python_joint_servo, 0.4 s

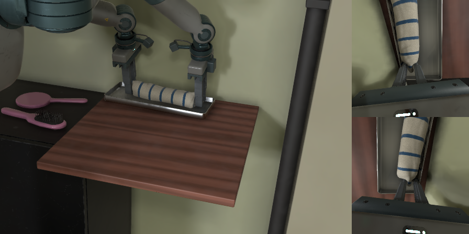R joints 93 -16 131 73 87 45 31, 750 -340 22, 22 -1 -98, 97 -2 22, 23. L joints 77 -6 -101 48 -106 67 -31, 751 -92 23, 22 0 -97, -97 1 -22, 23. Torso joints 799. Base. Camera -622 -663 641, 86 25 -44, 31 -95 5
right.servo_j([1.625, -0.276, 2.293, 1.281, 1.515, 0.781, 0.544])
right.gripper.move(0.023)
left.servo_j([1.338, -0.109, -1.754, 0.842, -1.848, 1.173, -0.535])
left.gripper.move(0.023)
torso.move(0.799)
base.move(0.000, 0.000, 0.000)

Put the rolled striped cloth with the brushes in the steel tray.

right.servo_j([1.741, -0.289, 2.296, 1.409, 1.490, 0.827, 0.481])
right.gripper.move(0.060)
left.servo_j([1.426, -0.015, -1.734, 1.059, -1.829, 1.253, -0.438])
left.gripper.move(0.060)
